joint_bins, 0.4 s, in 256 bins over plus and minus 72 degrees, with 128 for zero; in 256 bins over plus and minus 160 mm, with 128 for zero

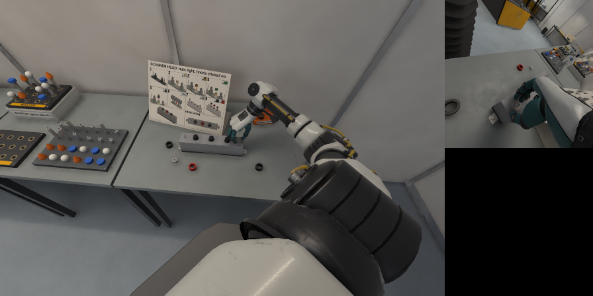R joints 9 53 82 88 -85 -76, 391 -454 917, 0 0 -100, 34 94 0, 28, tips 15 25 124, 24 68 125, 6 68 126, -10 40 66, -21 39 59. Torso joints 444. Base. Head -41 53. Camera 46 -56 1539, 45 -40 -80, -66 -75 0

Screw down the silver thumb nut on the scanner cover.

150 113 107 107 93 87 73 128 128 128 128 128 128 128 128 128 128 128 128 128 128 128 128 128 128 128 128 128
